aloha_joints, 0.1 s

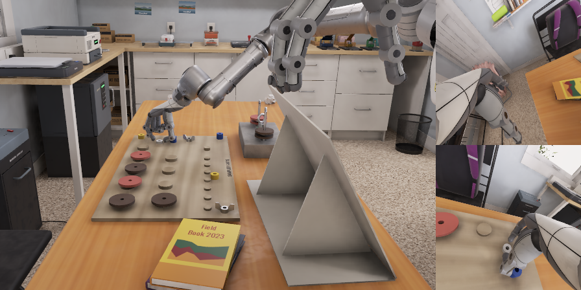R joints 51 74 -85 77 45 -31 93, 689 -615 17, 10 12 -99, 77 -64 0, 16, tips 16 28 122, 18 74 123, 6 47 80, -11 44 71. L joints 62 65 -30 120 65 -98 57, 638 283 389, 0 0 -100, -100 0 0, 104, tips 9 10 133, 25 -112 135, 6 -113 135, -11 -113 131. Torso joints 653. Base. Camera 864 626 453, -27 -90 -34, -96 28 2
[1.077, 1.128, -0.532, 2.093, 1.139, -1.715, 0.998, 1.00, 0.009, 0.010, 0.133, 0.025, -0.112, 0.135, 0.006, -0.113, 0.135, -0.011, -0.113, 0.131, 0.882, 1.298, -1.483, 1.345, 0.785, -0.546, 1.618, 0.16, 0.016, 0.028, 0.122, 0.018, 0.074, 0.123, 0.006, 0.047, 0.080, -0.011, 0.044, 0.071, 0.653, 0.000, 0.000, 0.000]

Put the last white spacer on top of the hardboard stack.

[1.077, 1.128, -0.532, 2.093, 1.140, -1.715, 0.998, 1.00, 0.009, 0.010, 0.133, 0.025, -0.112, 0.135, 0.006, -0.113, 0.135, -0.011, -0.113, 0.131, 0.870, 1.289, -1.478, 1.334, 0.771, -0.541, 1.627, 0.15, 0.016, 0.028, 0.122, 0.017, 0.074, 0.123, 0.006, 0.048, 0.080, -0.011, 0.043, 0.071, 0.653, 0.000, 0.000, 0.000]
